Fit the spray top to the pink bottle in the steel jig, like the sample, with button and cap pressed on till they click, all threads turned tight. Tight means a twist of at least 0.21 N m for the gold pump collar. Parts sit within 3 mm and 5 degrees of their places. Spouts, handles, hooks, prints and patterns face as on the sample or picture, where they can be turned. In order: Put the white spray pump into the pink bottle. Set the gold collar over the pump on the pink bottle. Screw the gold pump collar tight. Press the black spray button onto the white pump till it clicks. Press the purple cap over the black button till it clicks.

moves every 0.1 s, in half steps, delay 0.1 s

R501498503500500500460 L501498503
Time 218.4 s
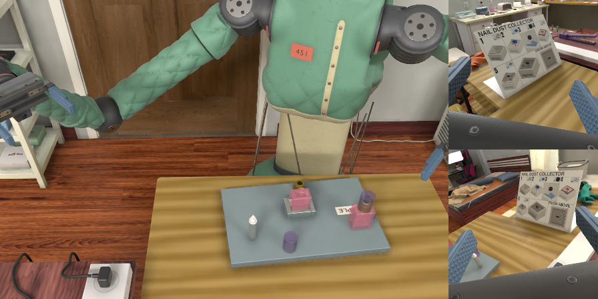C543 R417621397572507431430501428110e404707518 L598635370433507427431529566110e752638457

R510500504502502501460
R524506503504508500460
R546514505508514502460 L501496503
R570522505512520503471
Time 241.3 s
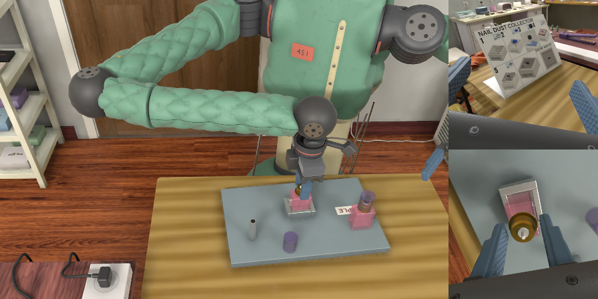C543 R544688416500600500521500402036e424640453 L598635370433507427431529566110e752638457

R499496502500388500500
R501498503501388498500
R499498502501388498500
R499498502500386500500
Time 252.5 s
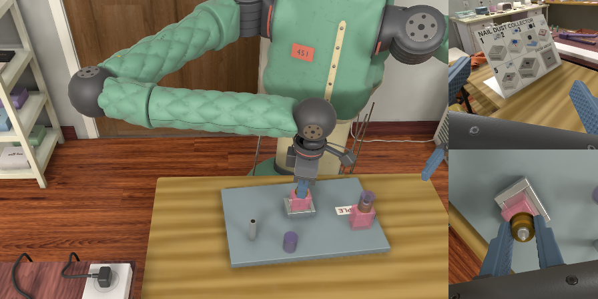C543 R544689416500600501468501405024e424640453 L598635370433507427431528566110e752638457

R499498502500614500500
R499498502498614499500e500496500
R499498502499616502500
R499498502499616502500
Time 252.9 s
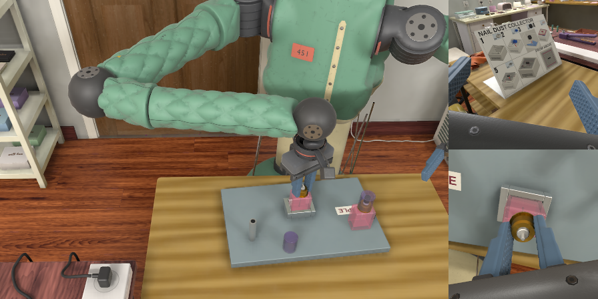C543 R544689416500600500409500459024e424640453 L598635370433507427431529566110e752638457

R501498503500612500500
R499498502498612499500
R499498502500612500500
R499498502500616500500e505496496
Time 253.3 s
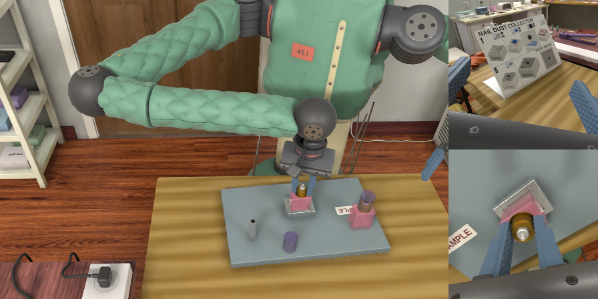C543 R544689416500600500408500539024e424639453 L598635370433507427431529566110e752638457

R499498502500616500500
R499498502498610499500
R499498502500594500500
R499498502500570500512
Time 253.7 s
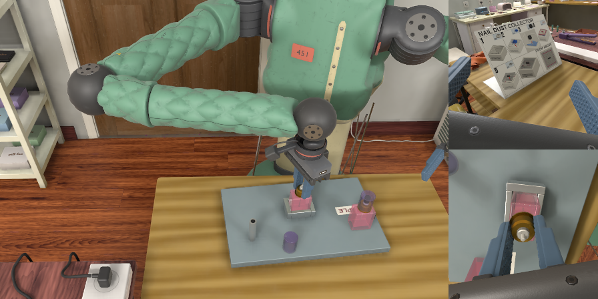C543 R544689416500600500466500594024e424638453 L598635370433507427431529566110e752639457

R501498503500542500500
R501498503497518501500
hold
R498496503500500500500
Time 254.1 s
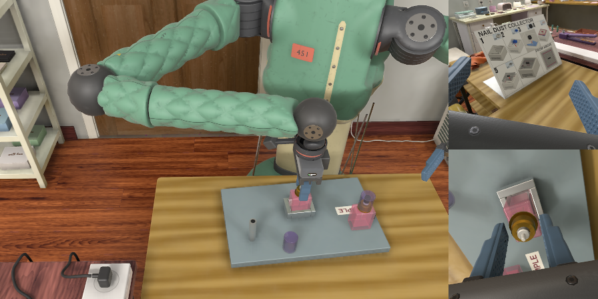C543 R544689416500600500500500600036e424638453 L598635370433507427431529566110e752639457

hold
hold
hold
hold
R499498502500474500500
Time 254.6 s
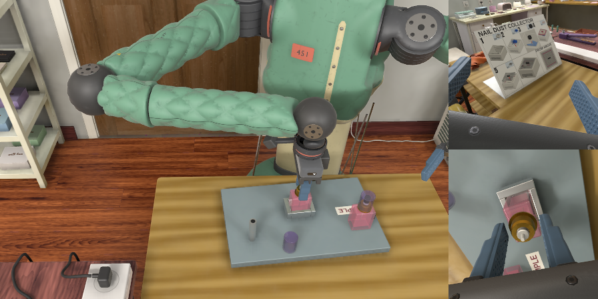C543 R544689416500600500500500600036e424638453 L598635370433507427431529566110e752639457

R499498502500444500500
R499498502500416500500
R499496502500398500500e505500496
R499496502500390500500
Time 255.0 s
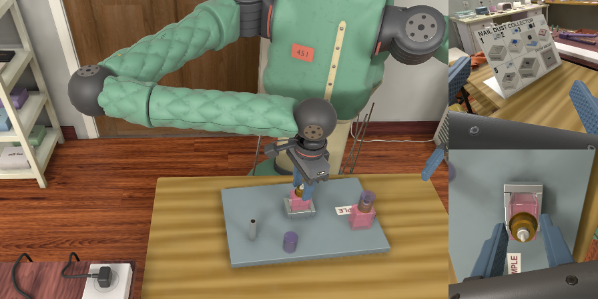C543 R544689416500600501457499590036e424639453 L598635370433507427431529566110e752639457

R499496502498388499500
R501498503501390498500
R499498502500390500500
R499498502500390500500e498502499
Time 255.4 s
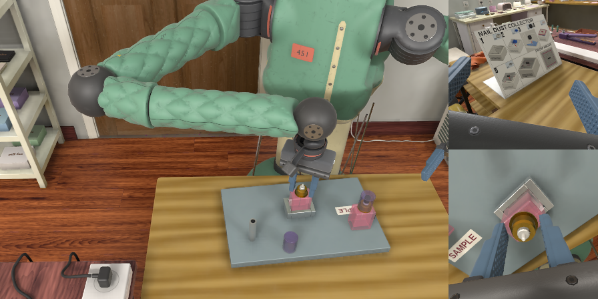C543 R544689416500600501405500531036e424639453 L598635370433507427431529566110e752639457

R498498503500390500500
R498496503500390500500
R499498502500388500500
R499498502501388498500
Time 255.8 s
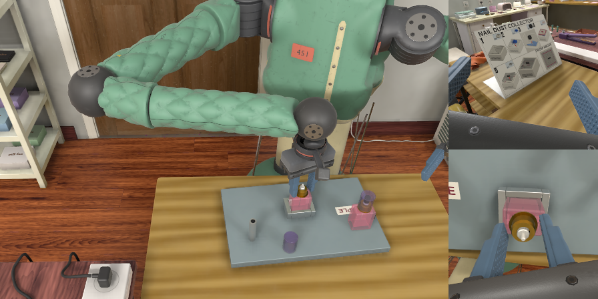C543 R544689416499600500411500454036e424639453 L598635370433507427431529566110e752638457

R499498502501386498500e504504498
R499496502500388500500
R501496503498394499500
R501498503500410500500
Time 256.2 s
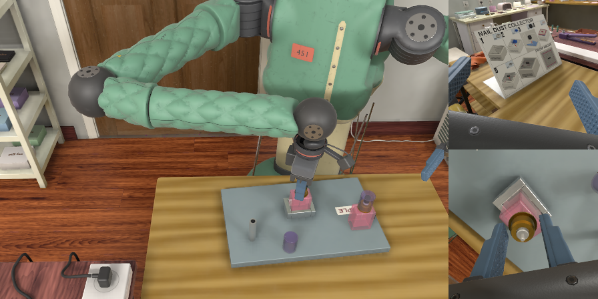C543 R544689416499600500473500404036e424640453 L598635370433507427431529566110e752638457

R499498502500432500485
R499498502500458500500
R498498503501482498500
hold
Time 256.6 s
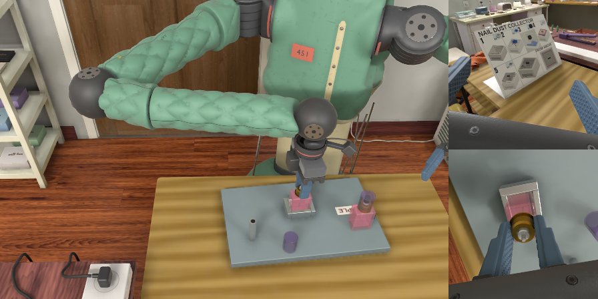C543 R544689416500600500515500401024e424640453 L598635370433507427431529566110e752638457

hold
R499498502500500500496
hold
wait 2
R499498502500528500500
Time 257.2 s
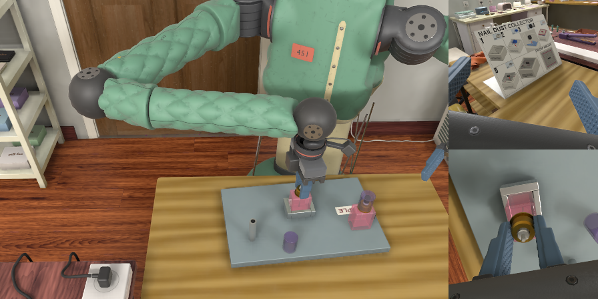C543 R544689416500600500516500401024e424641453 L598635370433507427431529566110e752638457

R499498502500558500500e501498498
R500498504500586500500
R500498504500604500500
R498498503500612500500
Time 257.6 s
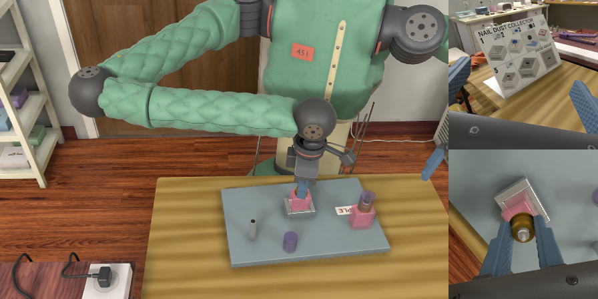C543 R544689416500600500471500404024e424640453 L598635370433507427431528566110e752638457

R499498502500612500500
R499498502500596500500e505496496
R501498503500580500500
R501498503500562500500
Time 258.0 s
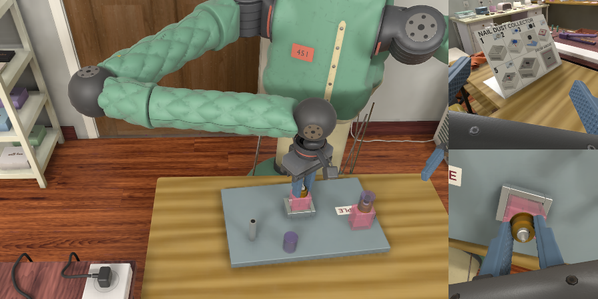C543 R544689416500600500414500450024e424640453 L598635370433507427431529566110e752638457

R499498502500546500500
R499496502500540500500
R499496502498542499500
R501496503498542499500
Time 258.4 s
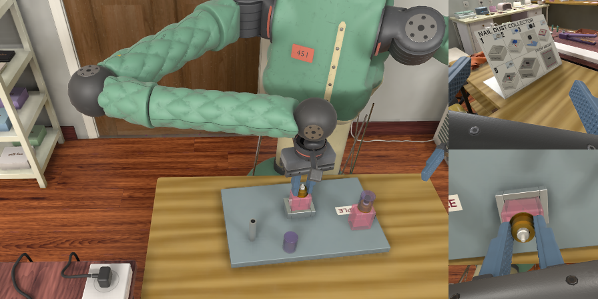C543 R544689416500600500402500482024e424639453 L598635370433507427431529566110e752639457

R499496502500540500500
R499496502500540500500
R499498502498540499500
R501498503498542499500
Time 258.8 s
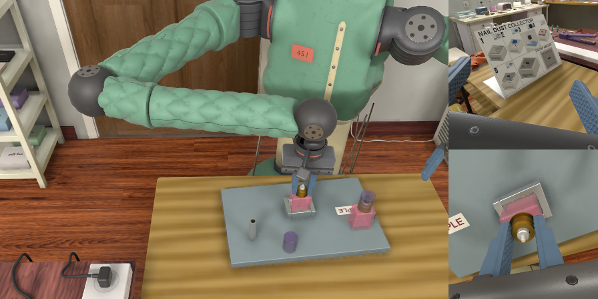C543 R544689416500600500401499513024e424639453 L598635370433507427431529566110e752639457

R499496502500540500500
R499496502500540500500
R499496502500540500500
R501496503498530499500
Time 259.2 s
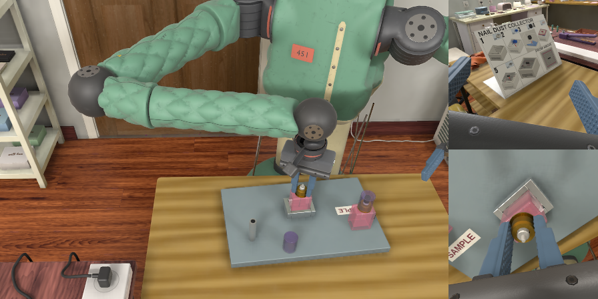C543 R544689416500600501409499541024e424639453 L598635370433507427431529566110e752639457

R501496503498518499500
R499498502498514499500
R499498502500514500500
R499496502500514500500
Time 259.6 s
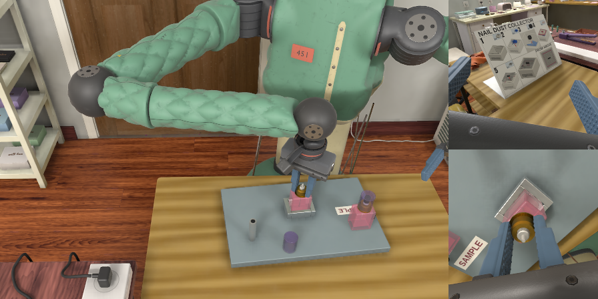C543 R544689416500600500416500554024e424639453 L598635370433507427431529566110e752639457

R499496502500514500500
R499496502498514499500
R501496503498514499500
R499498502500496500500
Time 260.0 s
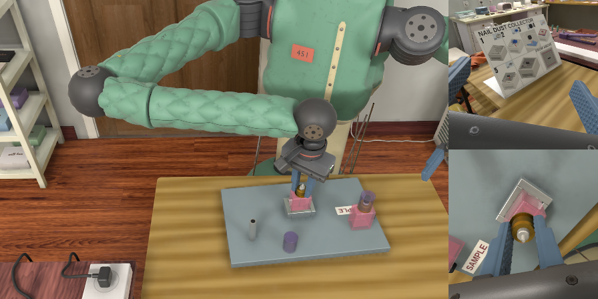C543 R544689416500600500421499562024e424639453 L598635370433507427431529566110e752639457

hold
hold
hold
hold
R499498502500510500500
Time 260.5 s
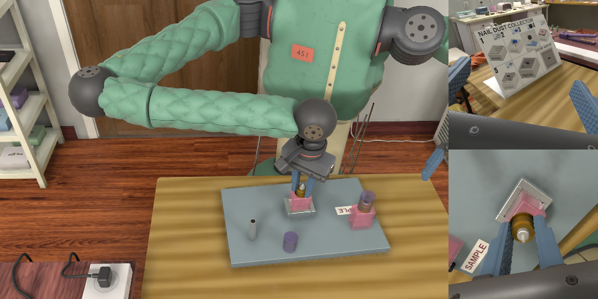C543 R544689416500600501420499560024e424640453 L598635370433507427431529566110e752639457

R498498503500520500500
R498498503500516500500
hold
hold
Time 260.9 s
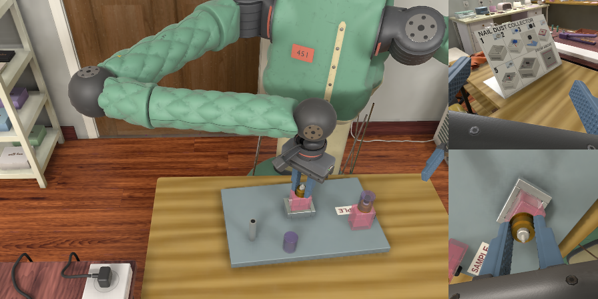C543 R544689416500600501425499566024e424640453 L598635370433507427431529566110e752639456

R499498502500502500516
hold
hold
hold
R499494502
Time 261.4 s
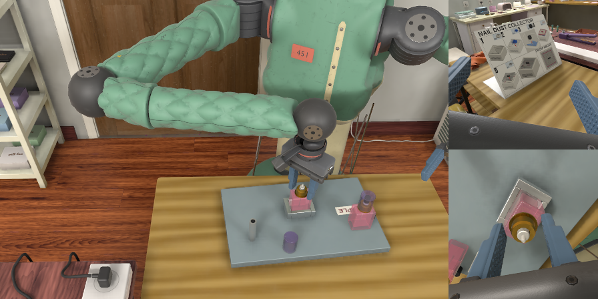C543 R544689416500600501425499567040e424640453 L598635370433507427431529566110e752639456

R501478503499502502500
R502460504495504504500
R515448507489506510500
R529452511483510516493
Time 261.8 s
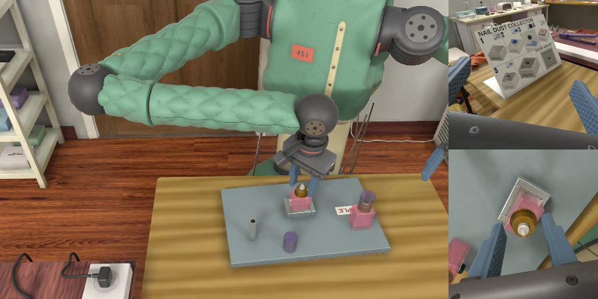C543 R544685416498600499427499568040e425637452 L598635370433507427431529566110e752639457

R552470518477514526500
R573494523470518533500
R584510523469520535500
R589518519468520537500
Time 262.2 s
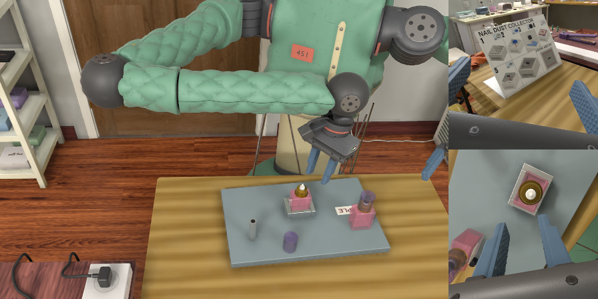C543 R554679418481597485434498575033e440625441 L598635370433507426431529566110e752639457

R587522511471520536500
R588526505472518534500e679468441
R588532495476516532500e685446458
R582536485481514528500e686410483
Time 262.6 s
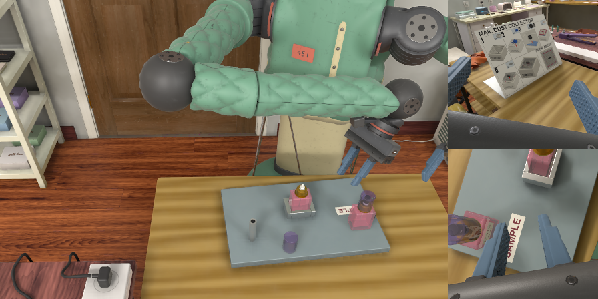C543 R573685420453583471446499584033e476615426 L598635370433507426431528566110e752639456

R570538475485512524500e673404500
R550540465490510517500e647424513
R529534464493506512500e612442517
R515524472495502504500e568470511
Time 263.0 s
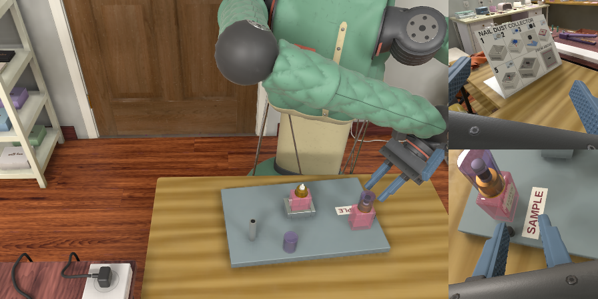C543 R588693415436569467454499589033e511597425 L599635370433507426431528566110e752640456

R505514484497500501500e531496503
R501504494
hold
hold
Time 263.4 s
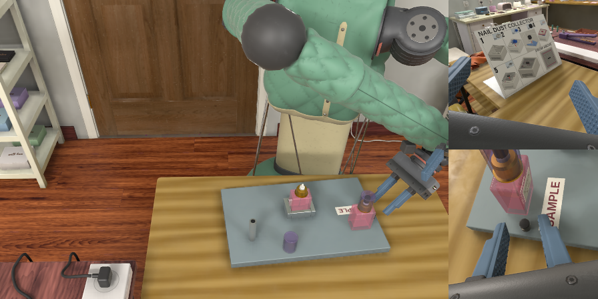C543 R590697410433566466455500589033e520592427 L598635370433507427431529566110e751640455

R498500503
R489510498
R481522493
R481524493
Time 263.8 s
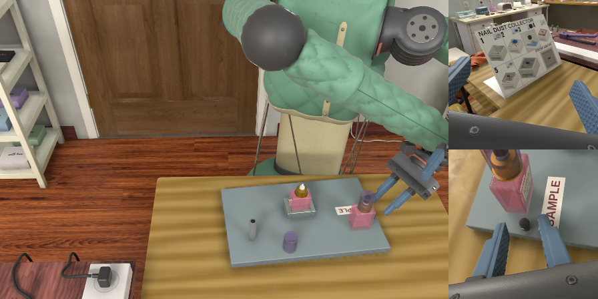C543 R589698410433567466455500589033e520593426 L599635370433507427431529566110e752640456

R484520495
R489512498
hold
hold
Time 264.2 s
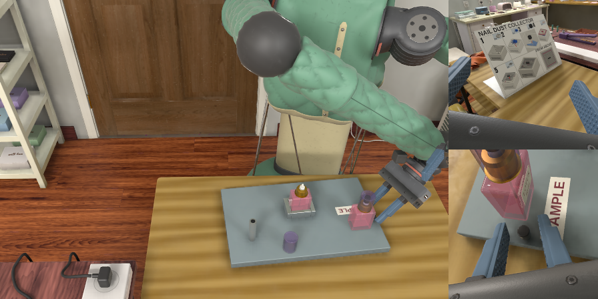C543 R586703408433567466455500589033e518595426 L598635370433507427431529566110e752640456

R501496503500502500476
hold
hold
hold
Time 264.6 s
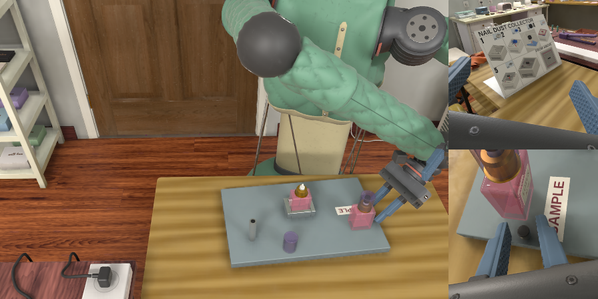C543 R586703409433567467456500590018e518595425 L598635370433507427431529566110e752640456

R499498502500500500496
hold
R499498502500500500496
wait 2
R506484509501498498500
R514466516501494498500
